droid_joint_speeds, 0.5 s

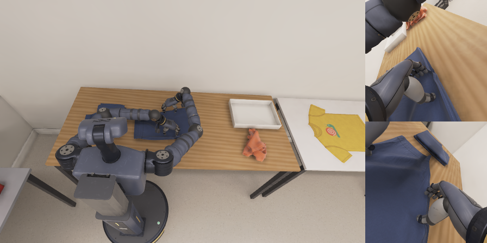R joints 68 35 -55 61 100 -91 -75, 605 -222 31, 0 1 -100, -10 99 1, 62, tips 15 8 124, 21 85 125, 4 85 125, -13 86 121, -28 88 109. L joints 78 -6 -86 85 73 -57 8, 402 -245 31, 0 0 -100, -11 99 0, 62, tips 15 -8 124, 21 -85 125, 4 -85 125, -12 -86 122, -28 -88 109. Torso joints 576. Base. Camera -320 -282 1152, 60 -3 -80, 4 -100 7

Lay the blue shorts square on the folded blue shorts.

[-0.06, 0.00, 0.01, -0.03, 0.01, 0.03, -0.06, 0.35, 0.000, 0.000, 0.000, 0.000, 0.000, 0.000, 0.000, 0.000, 0.000, 0.000, 0.000, 0.000, 0.000, 0.000, 0.000, -0.06, 0.02, -0.03, -0.01, -0.05, 0.07, -0.03, 0.35, 0.000, 0.000, 0.000, 0.000, 0.000, 0.000, 0.000, 0.000, 0.000, 0.000, 0.000, 0.000, 0.000, 0.000, 0.000, 0.000, 0.000, 0.000, 0.000]
